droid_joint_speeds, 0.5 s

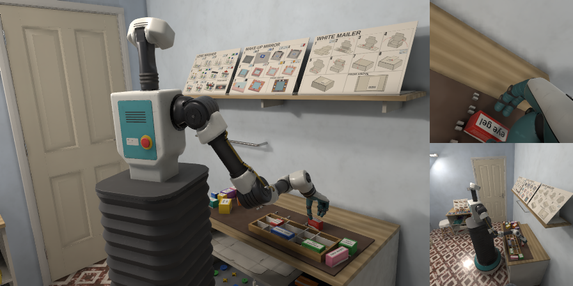R joints 6 28 75 5 -52 39, 454 -499 68, 0 0 -100, 80 -60 0, 41, tips 15 19 124, 24 74 125, 6 75 125, -10 40 66, -22 39 60. Torso joints 460. Base. Camera -876 -660 699, 88 43 -21, 42 -90 -6

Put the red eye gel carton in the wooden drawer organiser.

[0.03, -0.05, -0.15, -0.04, 0.12, -0.01, 0.64, 0.000, 0.012, 0.001, 0.000, -0.010, 0.000, 0.002, -0.011, 0.000, 0.000, 0.000, 0.000, 0.000, 0.000, 0.000, 0.000, 0.000, 0.000, 0.000]
